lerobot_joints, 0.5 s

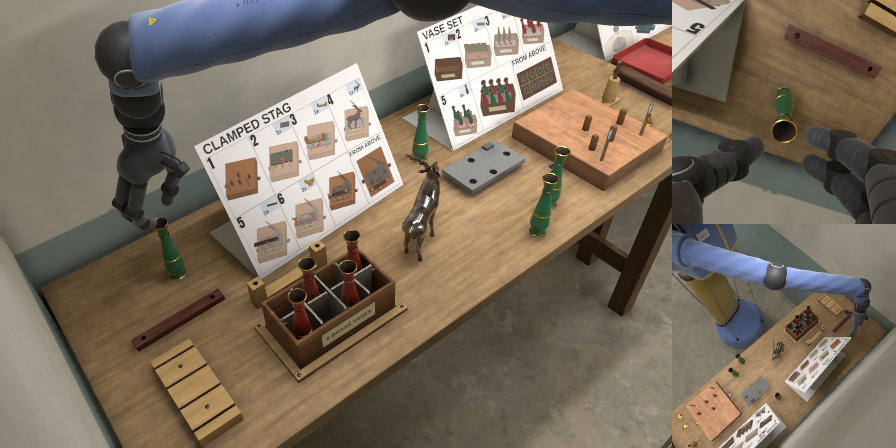R joints 88 -9 -121 31 -61 17 45, 1071 84 997, 20 2 -98, -5 100 1, 37, tips 0 -31 176, 15 29 178, -15 29 178. Torso joints 890. Base. Camera 279 539 1748, 45 -56 -70, -81 -58 -5
{"j1.pos": 87.8, "j2.pos": -8.6, "j3.pos": -121.2, "j4.pos": 30.6, "j5.pos": -61.5, "j6.pos": 17.3, "j7.pos": 44.7, "grip.pos": 25, "thumb_x.pos": 0.0, "thumb_y.pos": -30.7, "thumb_z.pos": 176.4, "index_x.pos": 15.2, "index_y.pos": 29.2, "index_z.pos": 178.1, "middle_x.pos": -15.2, "middle_y.pos": 29.3, "middle_z.pos": 178.1, "t1.pos": 889.6, "forward.pos": 0.0, "left.pos": 0.0, "turn_left.pos": 0.0}

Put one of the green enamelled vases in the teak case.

{"j1.pos": 87.5, "j2.pos": -8.7, "j3.pos": -121.2, "j4.pos": 30.7, "j5.pos": -60.9, "j6.pos": 16.3, "j7.pos": 44.9, "grip.pos": 24, "thumb_x.pos": 0.0, "thumb_y.pos": -30.8, "thumb_z.pos": 176.4, "index_x.pos": 15.2, "index_y.pos": 29.3, "index_z.pos": 178.1, "middle_x.pos": -15.2, "middle_y.pos": 29.1, "middle_z.pos": 178.0, "t1.pos": 889.4, "forward.pos": 0.0, "left.pos": 0.1, "turn_left.pos": 0.0}
